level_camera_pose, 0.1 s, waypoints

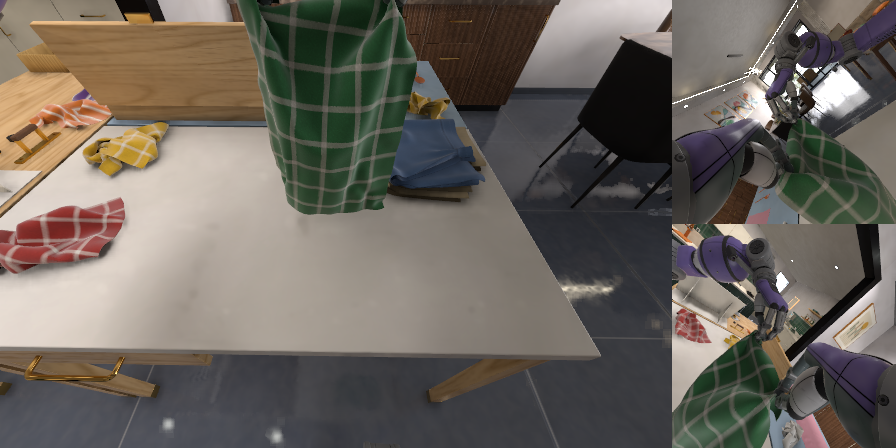R 72 56 398, -22 91 34, -78 -38 49, 0, tips 15 42 123, 22 53 126, 3 48 124, -12 47 121. L -88 57 398, 29 90 33, -90 37 -23, 0, tips 13 -61 115, 22 -51 123, 3 -55 124, -13 -51 122. Base. Head 0 50. Camera 1249, 0 77 64, 100 0 0
R518514349478591534422462549000t500500500i500500500m500500500r500500500 L478514349529590533410537477000t500500500i500500500m500500500r500500500 B500500500 E500500

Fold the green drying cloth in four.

R519514349478591534422462549000t505533482i497474487m502491495 L478514349528590533410537477000t506489493i498515492m501509496 B511560500 E501499
